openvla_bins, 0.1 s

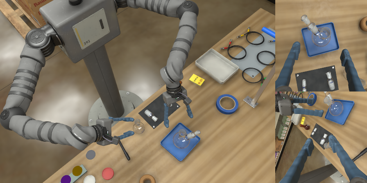R -34 151 1066, 70 -5 71, 1 100 6, 42. L 191 130 1160, 20 82 54, -93 34 -17, 109. Camera 1235, -10 -52 -85

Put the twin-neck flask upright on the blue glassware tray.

done
